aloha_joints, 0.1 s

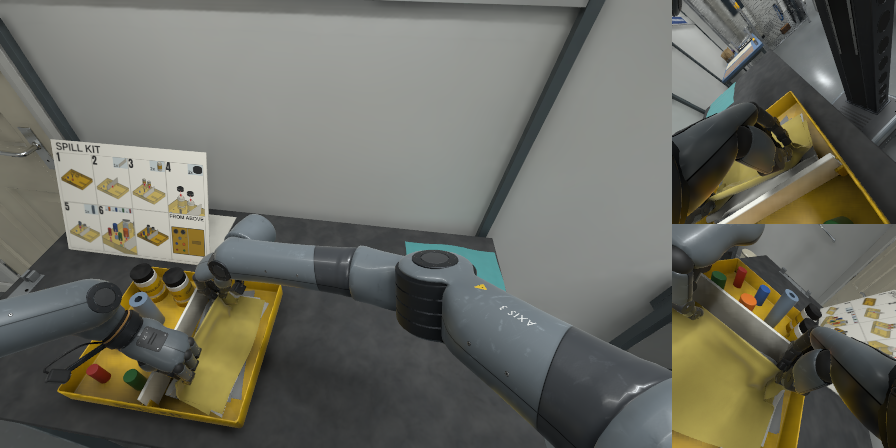R joints 64 0 -77 53 75 -39 -16, 551 225 62, 1 1 -100, 22 97 1, 0, tips 18 45 123, 25 60 123, 6 53 125, -13 53 121. L joints 38 85 -71 114 118 -48 -88, 378 275 57, 0 0 -100, 22 98 0, 0, tips 19 -45 120, 25 -60 123, 6 -43 122, -13 -48 121. Torso joints 798. Base. Head -5 46. Camera 130 -6 704, 69 -6 -72, -8 -100 0
[0.655, 1.482, -1.237, 1.991, 2.055, -0.831, -1.536, 0.00, 0.019, -0.045, 0.120, 0.025, -0.060, 0.123, 0.006, -0.043, 0.122, -0.013, -0.048, 0.121, 1.124, 0.000, -1.339, 0.930, 1.306, -0.673, -0.287, 0.00, 0.018, 0.045, 0.123, 0.025, 0.060, 0.123, 0.006, 0.053, 0.125, -0.013, 0.053, 0.121, 0.798, 0.000, 0.000, 0.000, -0.081, 0.800]

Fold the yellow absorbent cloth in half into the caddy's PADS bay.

[0.656, 1.480, -1.238, 1.995, 2.050, -0.829, -1.530, 0.00, 0.019, -0.053, 0.116, 0.024, -0.053, 0.121, 0.006, -0.045, 0.122, -0.013, -0.051, 0.121, 1.122, 0.008, -1.340, 0.942, 1.302, -0.673, -0.282, 0.00, 0.018, 0.053, 0.119, 0.025, 0.059, 0.122, 0.006, 0.050, 0.123, -0.013, 0.056, 0.121, 0.798, 0.000, 0.000, 0.000, -0.083, 0.800]
